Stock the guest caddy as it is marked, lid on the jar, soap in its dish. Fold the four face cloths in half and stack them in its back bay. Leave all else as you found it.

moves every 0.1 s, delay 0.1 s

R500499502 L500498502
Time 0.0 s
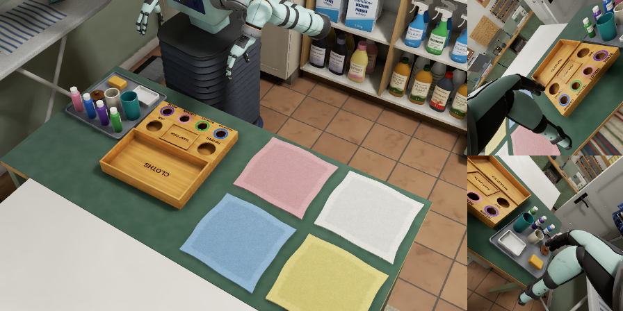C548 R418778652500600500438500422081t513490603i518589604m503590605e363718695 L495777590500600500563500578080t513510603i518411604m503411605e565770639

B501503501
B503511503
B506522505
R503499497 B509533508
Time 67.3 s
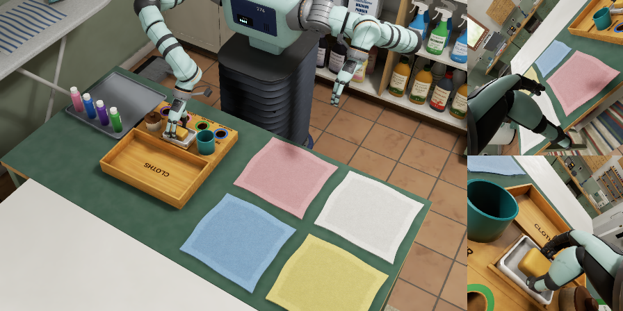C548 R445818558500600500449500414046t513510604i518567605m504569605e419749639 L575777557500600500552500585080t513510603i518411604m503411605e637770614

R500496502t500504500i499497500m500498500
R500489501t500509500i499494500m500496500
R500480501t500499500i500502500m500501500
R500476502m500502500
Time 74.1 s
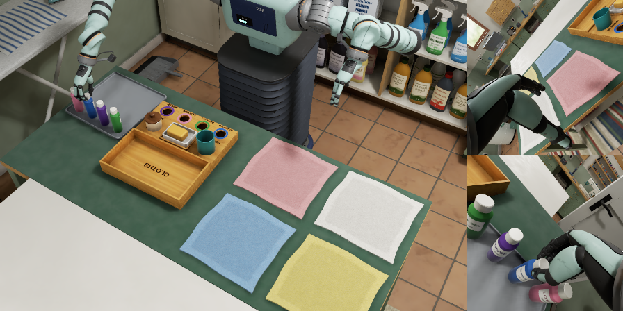C548 R363810595500600500449500414015t513524604i518551605m503553605e390748685 L574777557500600500552500585080t513510603i518411604m503411605e637770614

hold
R501492502
R501485502
R503477504
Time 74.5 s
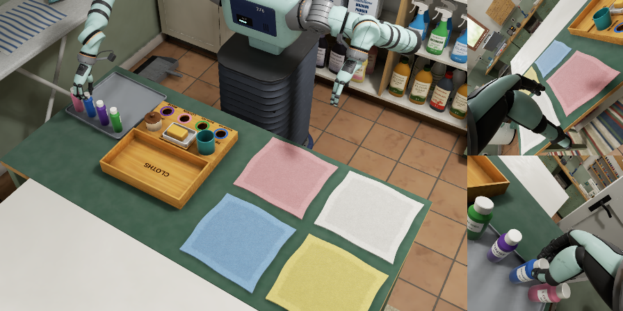C548 R363807595500600500449500414015t513524604i518551605m503553605e390747686 L574777557500600500552500585080t513510603i518411604m503411605e637770614

R507472507
R517474512t501511497i500493498m501495499
R527478518t501513496i500492497m501495498
R535483521t501515496i499491497m501494498
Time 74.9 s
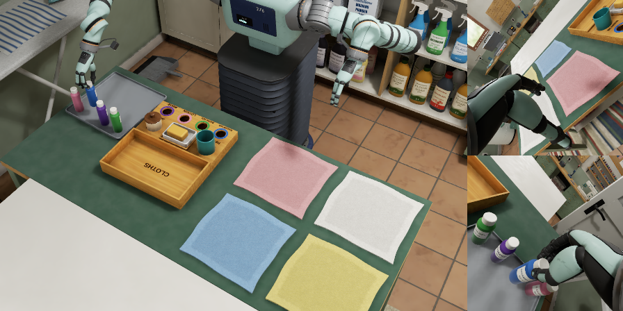C548 R370797600500600500449500414015t513524604i518551605m503553605e390741693 L574777557500600500552500585080t513510603i518411604m503411605e637770614

R541489520
R546493513
R548495504
R549497497
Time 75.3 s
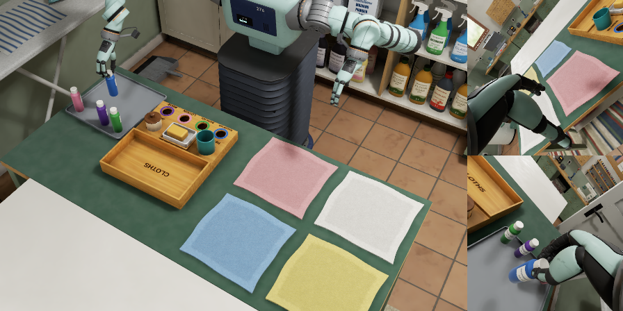C548 R389794606499600500448499414015t513525604i517551605m504553605e391737699 L574777557500600500552500585080t513510603i518411604m503411605e637770614

R549497492e502492483
R548497490e503492476
R547497489e504493472
R546497486
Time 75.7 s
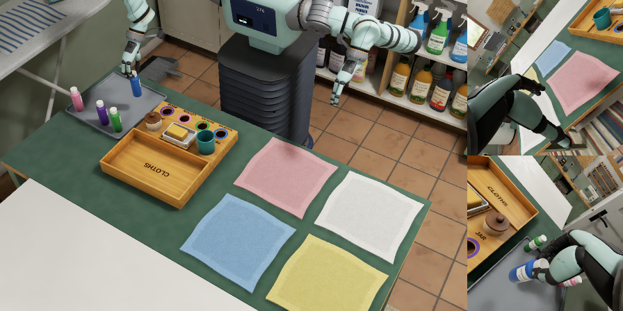C548 R410793602500600500449500414015t513525604i517551605m504553605e393734690 L574777557500600500552500585080t513510603i518411604m503411605e637770614

R544497483
R543498480
R542498477
R541498474
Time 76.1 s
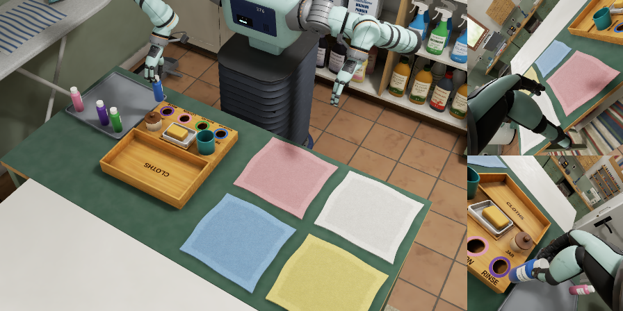C548 R430793594500600500448500414015t513525604i517551605m504553605e398731673 L574777557500600500552500585080t513510603i518411604m503411605e637771614

R539498473
R539499474
R539499474
R539498473
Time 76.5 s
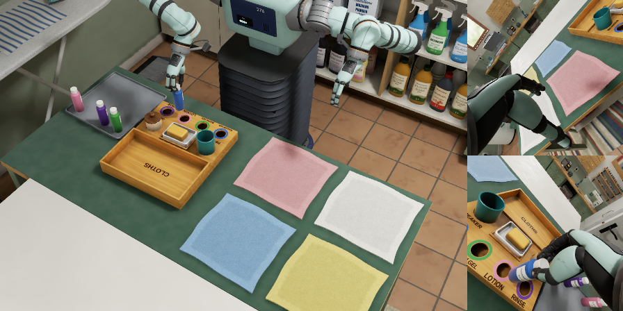C548 R449793582500600501448500414015t513525604i517551605m504553605e409730654 L574777556500600500552500585080t513510603i518411604m503411605e637771614

R539498473
R538498474
R538498474
R537498474
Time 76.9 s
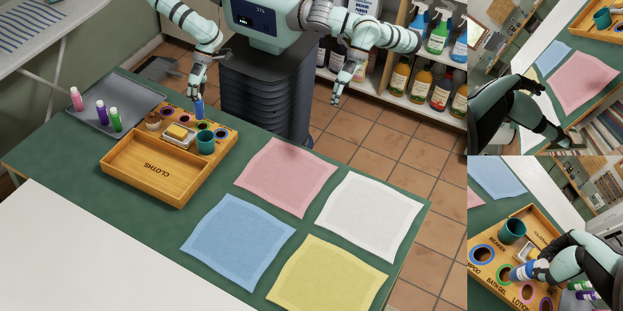C548 R467793570500600501448501414015t513525604i517551605m504553605e425731640 L574777556500600500552500585080t513510603i518411604m503411605e637770614

R535500476
R526506482
R516512490
R506513496
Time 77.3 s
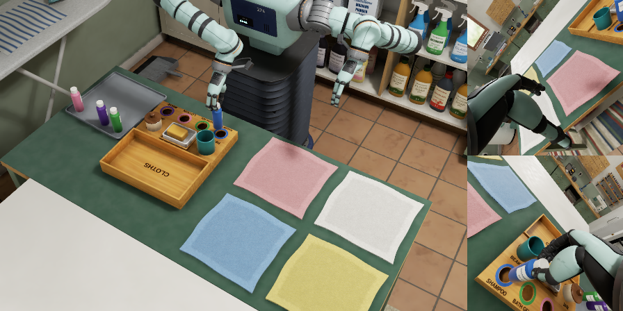C548 R480796562500600501449500414015t513525604i517551605m504553605e437735632 L575777556500600500552500585080t513510603i518411604m503411605e637770614

R501510500t500512496i500493498
R500505501t500509497i500495498m500495498
hold
hold
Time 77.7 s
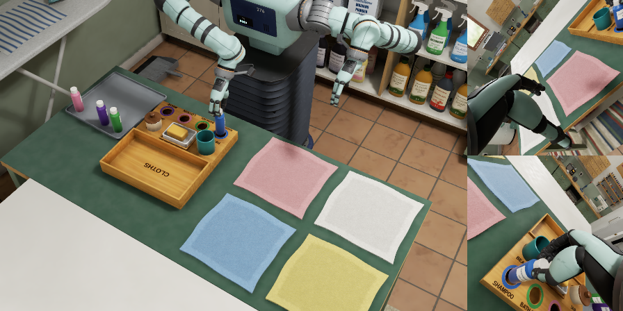C548 R480799561500600500449500414015t513524604i518551605m503553605e438737631 L574777557500600500552500585080t513510603i518411604m503411605e637770614

R499498502i500495499
hold
R499500502
R499501502
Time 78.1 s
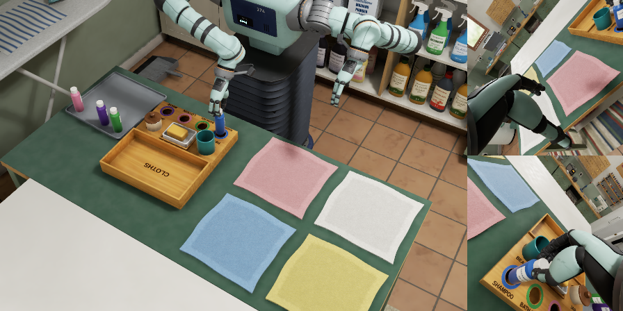C548 R480800562500600500449500414015t513524604i518551605m503553605e438737631 L574777556500600500552500585080t513510603i518411604m503411605e637770614

R499503502
R500504502
R500505502
R500505502
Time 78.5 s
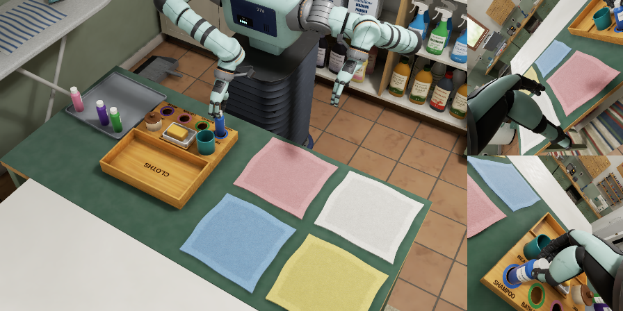C548 R480802562500600500449500414015t513524604i518551605m503553605e438738631 L574777556500600500552500585080t513510603i518411604m503411605e637770614

R500505502
R499505501
R499505501
R500505502
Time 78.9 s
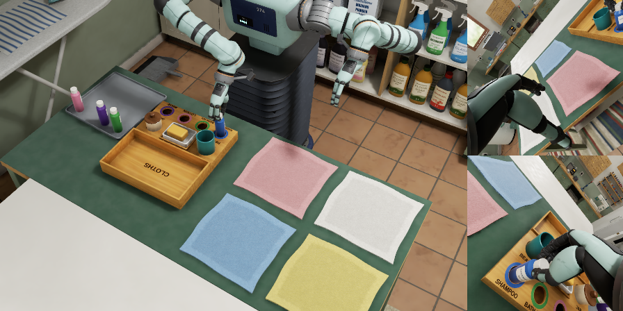C548 R480805562500600500449500414015t513524604i518551605m503553605e438740630 L574777556500600500552500585080t513510603i518411604m503411605e637770614

R500505502
R500505501
R500505501
R500504502
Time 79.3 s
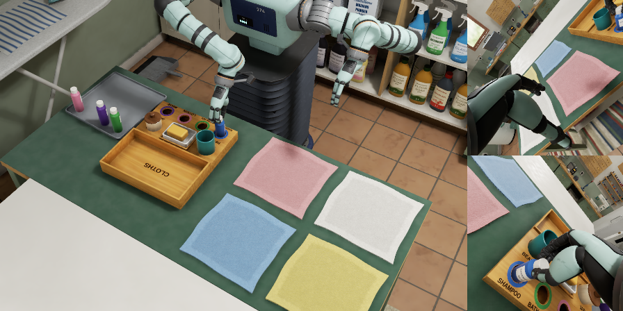C548 R480808562500600500449500414015t513524604i518551605m503553605e438741630 L574777556500600500552500585080t513510603i518411604m503411605e637770614

R500502502
hold
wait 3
R499498501
R499498502
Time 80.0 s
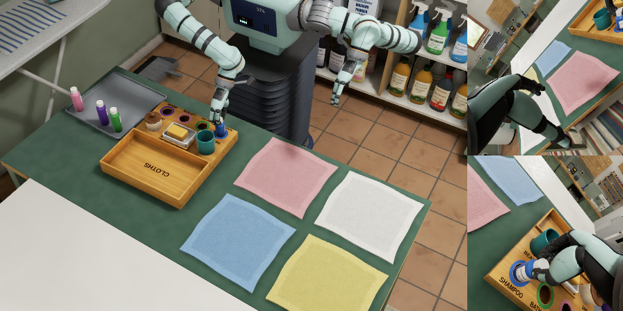C548 R480809562500600500449500414015t513524604i518551605m503553605e438742630 L574777556500600500552500585080t513510603i518411604m503411605e637770614

R499498502
hold
hold
Rt501507499i499496499m500496499
Rt500502500i500499500m500499500
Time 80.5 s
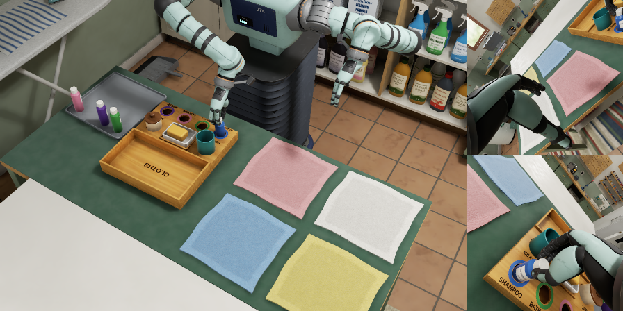C548 R479809562500600500449500414015t513524604i518551605m503553605e438742630 L574777556500600500552500585080t513510603i518411604m503411605e637770614

Rt500499500i500501500m500501500
Ri500501500
Rt500499500i500502500m500502500
Rt500498500i500503500m500503500
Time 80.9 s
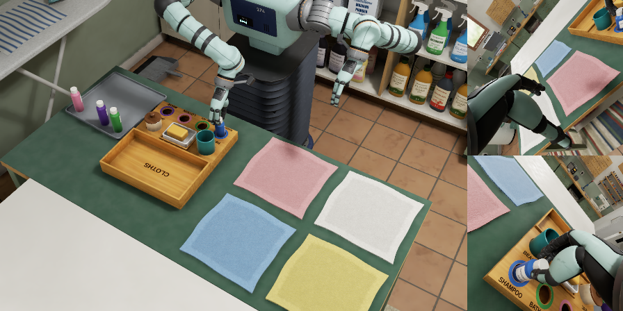C548 R479809562500600500449500414019t513522604i518553605m503554605e438742630 L574777556500600500552500585080t513510603i518411604m503411605e637770614

Rt500494500i500508500m500507500
Rt500489500i500513500m500511500
Rt500489500i500512500m500511500
Rt500493500i500508500
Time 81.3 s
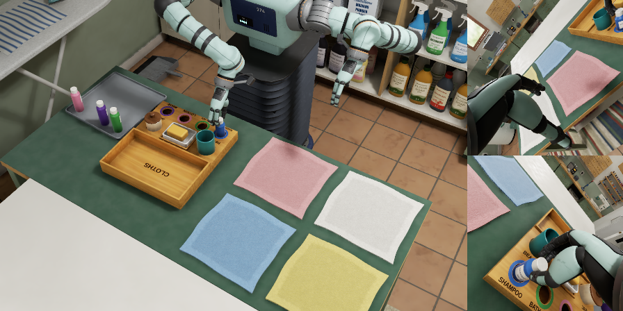C548 R479809562500600500449500414035t513515605i518563605m503563606e438742630 L574777556500600500552500585080t513510603i518411604m503411605e637770614

hold
hold
hold
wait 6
R500493502
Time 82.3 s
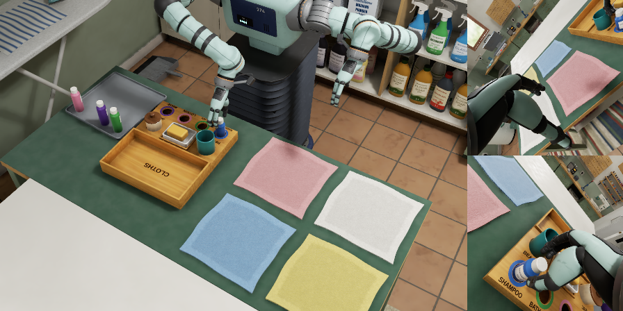C548 R479809562500600500449500414046t513510604i518568605m503568606e438742630 L574777556500600500552500585080t513510603i518411604m503411605e637770614

R500487502
R500482501
R500479501
R499481502e499495502
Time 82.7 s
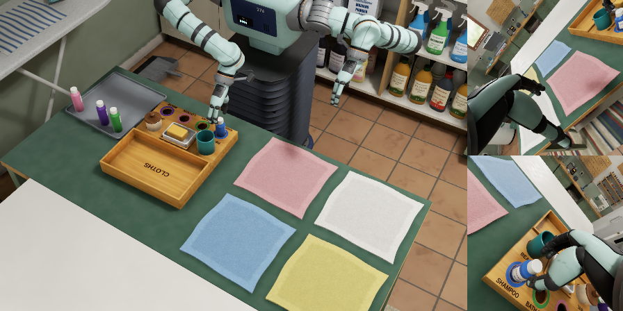C548 R480803562500600500449500414046t513510604i518568605m503568606e438738631 L574777556500600500552500585080t513510603i518411604m503411605e637770614

R499487502
R500493501
R500497501
hold
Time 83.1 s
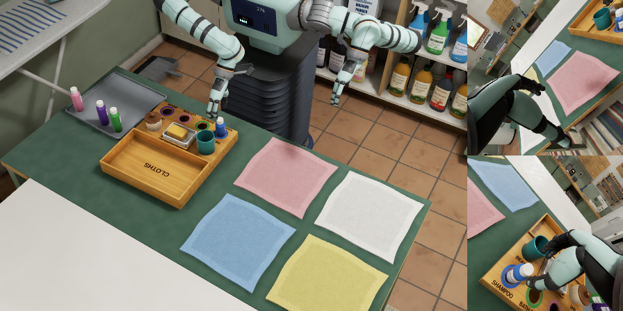C548 R479799562500600500449500414046t513510604i518568605m503568606e437737632 L574777557500600500552500585080t513510603i518411604m503411605e637770614

hold
R494498503
R487498505
R479498506
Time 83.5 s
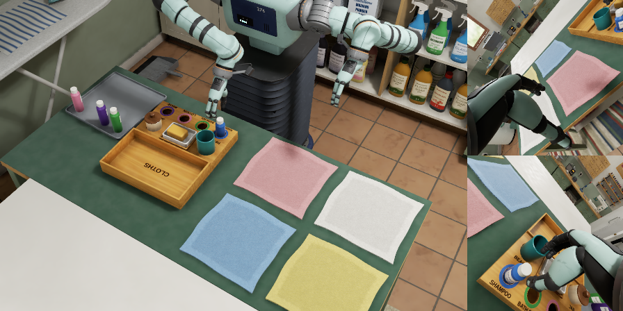C548 R477799562500600500449500414046t513510604i518568605m503568606e435737633 L575777556500600500552500585080t513510603i518411604m503411605e637770614

R471498507
R463498509
R458498510
R455497510
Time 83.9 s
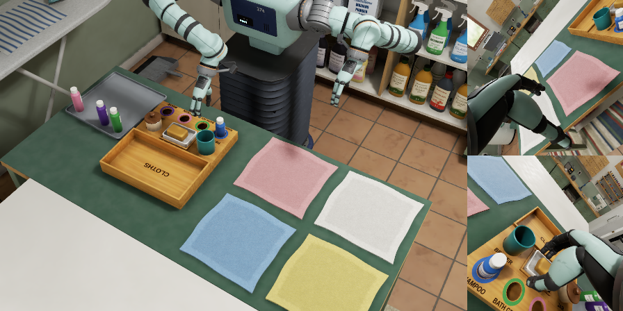C548 R461799565500600500449500414046t513510604i518568605m503568606e423736639 L574777556500600500552500585080t513510603i518411604m503411605e637770614

R453497511
R453497511
R454498511
R453498511
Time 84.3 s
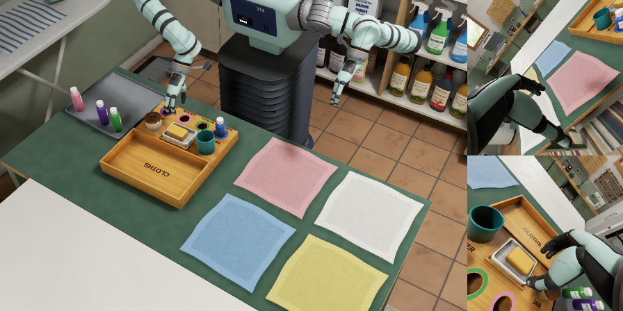C548 R440798568500600500449500414046t513510604i518568605m503568606e411737649 L574777557500600500552500585080t513510603i518411604m503411605e637770614

R453497511
R453497511
R453497511
R453498511
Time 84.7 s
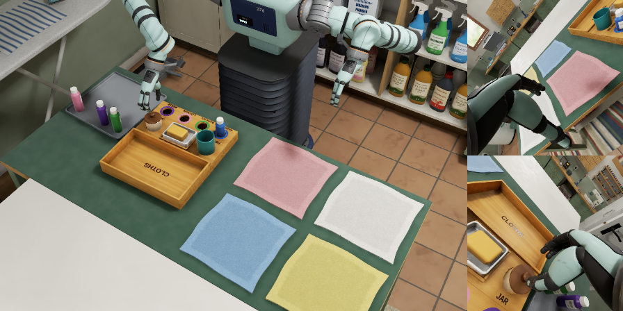C548 R419798571500600500449500414046t513510604i518568605m503568606e402738660 L574777557500600500552500585080t513510603i518411604m503411605e637770614

R454498511
R454498511
R455498511
R461503509
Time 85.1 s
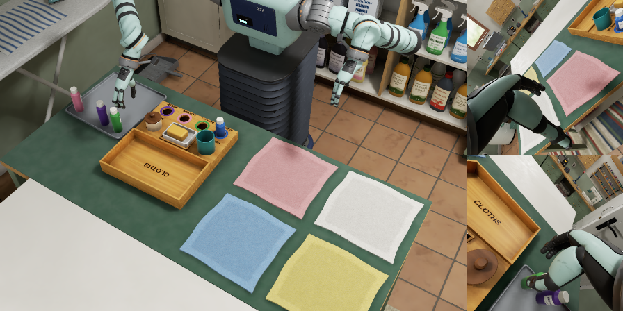C548 R398797575500600500449500414046t513510604i518568605m503568606e397740668 L574777557500600500552500585080t513510603i518411604m503411605e637770614

R468509508
R480514506
R492516503
R498516501
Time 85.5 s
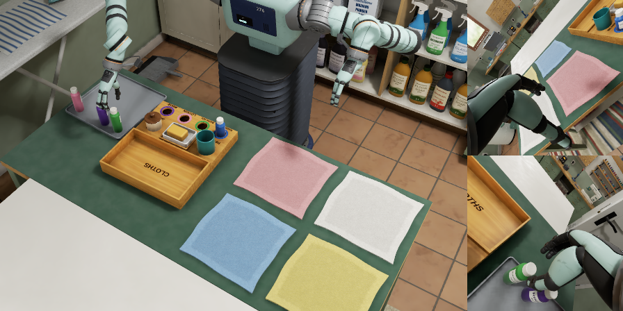C548 R388804576500600500449500414046t513510604i518568605m503568606e395745670 L574777557500600500552500585080t513510603i518411604m503411605e637770614

R500514501
R500511501
R500509501
hold
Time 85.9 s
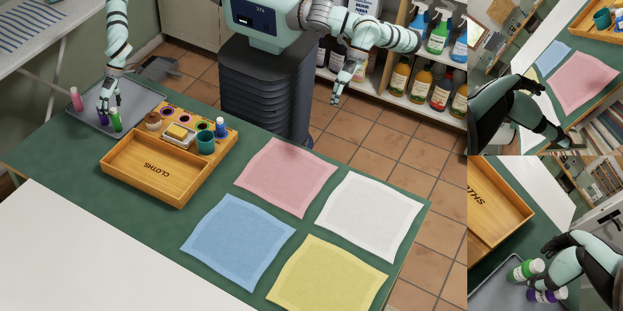C548 R388810576500600500449500414046t513510604i518568605m503568606e395748669 L574777557500600500552500585080t513510603i518411604m503411605e637770614

R500500502
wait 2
Rt500504500i500497500m500497500
Rt500506500i500495500m500495500
Ri500495500m500494500
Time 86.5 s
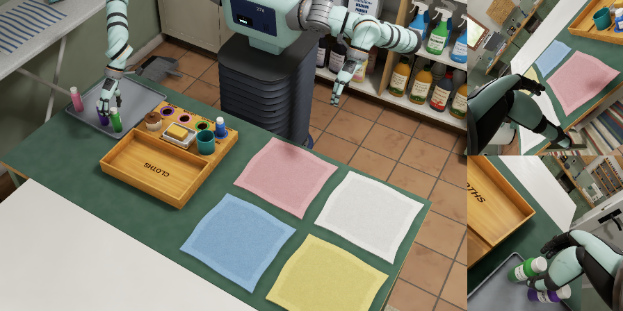C548 R388810576500600500449500414043t513512605i518567605m503567606e395748669 L574777557500600500552500585080t513510603i518411604m503411605e637770614

Rt500505500i500495500m500494500
Rt500504500i500494500m500494500
Rt500504500i500494500m500494500
Rt500504500i500494500m500494500
